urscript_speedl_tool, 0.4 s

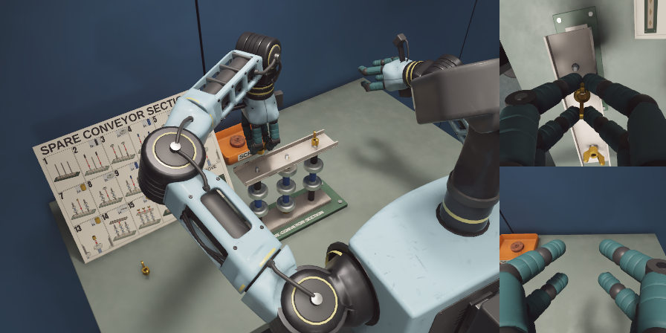R 280 649 1033, -47 44 77, 86 0 52, 30, tips 19 -23 131, 19 23 131, -19 24 131, -19 -23 131. L -2 666 791, -1 100 -1, -35 1 94, 0, tips 19 7 131, 19 -8 131, -19 -9 130, -19 6 131. Base. Camera 941, -2 68 74, 100 4 0

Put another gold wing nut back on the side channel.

speedl(in_tool([-0.001, 0.003, 0.000, 0.00, 0.00, 0.00]), a=5) # right
rq_move(188) # right
set_thumb([0.000, 0.000, 0.000]) # right
set_index([0.000, 0.000, 0.000]) # right
set_middle([0.000, 0.000, 0.000]) # right
set_ring([0.000, 0.000, 0.000]) # right
speedl(in_tool([-0.115, 0.001, 0.039, 0.00, -0.01, -0.33]), a=5) # left
rq_move(255) # left
set_thumb([0.000, 0.000, 0.000]) # left
set_index([0.000, 0.000, 0.000]) # left
set_middle([0.000, 0.000, 0.000]) # left
set_ring([0.000, 0.000, 0.000]) # left
set_base([0.000, 0.000, 0.000])
